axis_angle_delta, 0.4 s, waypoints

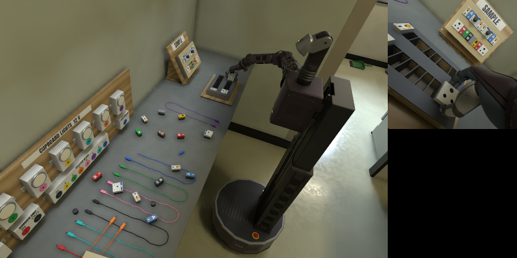R 429 -569 62, 1 2 -100, 100 0 1, 42, tips 13 12 104, 20 66 105, 6 67 105, -8 34 48, -18 34 44. Base. Camera 228 1020 1026, 19 -69 -70, -93 -35 10

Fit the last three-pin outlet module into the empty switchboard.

position: 0.0 0.0 1.9; gripper: 3.2; thumb: 0.0 0.8 0.0; index: 0.0 -0.7 0.0; middle: 0.0 -0.7 0.0; ring: 0.0 0.0 0.8; little: 0.1 -0.2 0.6
base: 0.0 0.0 0.0
